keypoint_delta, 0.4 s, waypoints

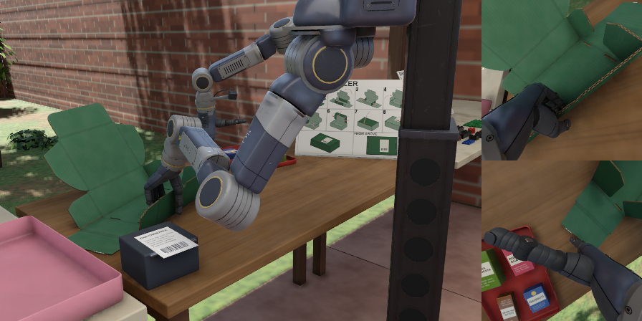R -84 388 1551, 29 68 67, -27 73 -63, 96, tips 123 4 33, 26 143 98, 4 153 102, -17 142 101, -38 122 87. L -191 455 1125, 18 98 -4, 86 -18 -48, 15, tips 15 -28 125, 21 -59 126, 4 -57 126, -12 -57 122, -28 -55 109. Base. Camera 1255, -1 28 96, 100 3 0

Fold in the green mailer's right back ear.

R500500500t501500500i500500499m500500500r500500500l500501500 L495512502497499503524496488t503473491i499516495m500506496r500504500l500502500 B501500500
